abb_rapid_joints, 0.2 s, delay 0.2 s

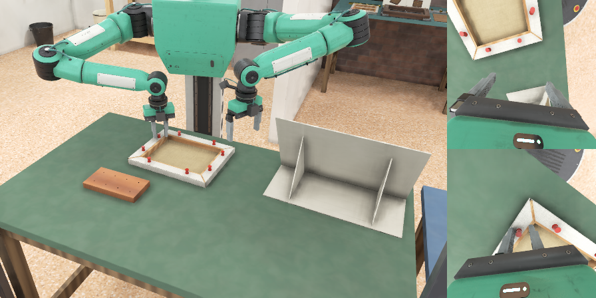R joints 78 33 -103 130 -110 82 -107, 371 -90 36, 0 0 -100, -44 90 0, 32. L joints 111 50 -119 120 -85 72 -67, 494 234 148, 0 0 -100, -73 68 0, 110. Torso joints 641. Base. Camera 1605 290 784, -84 -9 -54, -13 99 3
T_ROB_R: MoveAbsJ [78.5,33.4,-103.3,129.9,-110.1,81.5,-106.7], vmax, fine, tool0;
T_ROB_R: g_MoveTo 32.0;
T_ROB_L: MoveAbsJ [111.1,50.3,-119.3,120.2,-85.0,72.4,-67.0], vmax, fine, tool0;
T_ROB_L: g_MoveTo 110.0;
Set_torso [640.5];
Set_base [0.0,0.0,0.0];

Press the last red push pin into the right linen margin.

T_ROB_R: MoveAbsJ [84.9,38.1,-99.8,132.7,-101.8,83.3,-110.2], vmax, fine, tool0;
T_ROB_R: g_MoveTo 75.2;
T_ROB_L: MoveAbsJ [111.2,50.3,-119.2,120.2,-85.0,72.4,-67.0], vmax, fine, tool0;
